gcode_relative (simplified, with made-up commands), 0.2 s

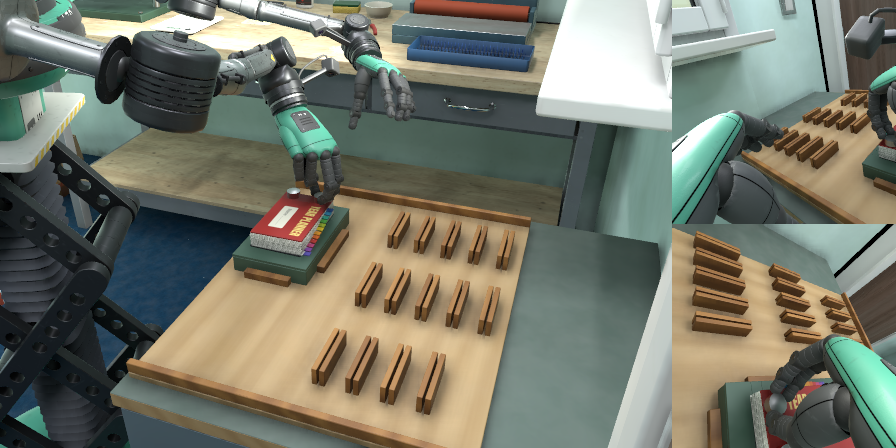R 471 -49 84, 2 -3 -100, 52 -85 3, 15, tips 15 32 124, 24 62 125, 6 62 125, -10 43 57, -22 42 52. L 573 129 137, -14 -61 -78, -55 71 -45, 96, tips 15 12 123, 21 -106 124, 4 -106 125, -13 -107 122, -28 -104 102. Base. Camera 446 -974 580, 5 86 -52, 100 -6 0

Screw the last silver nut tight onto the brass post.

T1 G91 G1 X0.0 Y0.0 Z0.0 A0.0 B0.0 C0.0 S0.0
T1 M100 (index) 0.0 -1.0 -0.4
T1 M100 (ring) 0.1 0.4 -1.0
